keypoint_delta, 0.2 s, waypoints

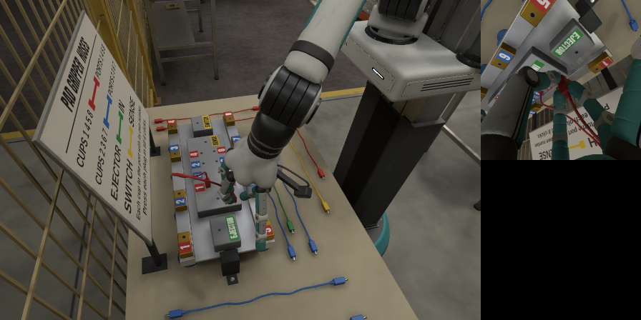R -1 474 354, -29 96 5, -96 -28 -4, 16, tips 0 -14 147, 112 -37 129, 12 12 147, -11 13 148, -113 -37 129. Base. Camera 668, 1 73 69, 100 -1 0

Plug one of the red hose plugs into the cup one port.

R474510479459489499471482503t500499499i500501500m477497491r522496490l500500499 B500500500
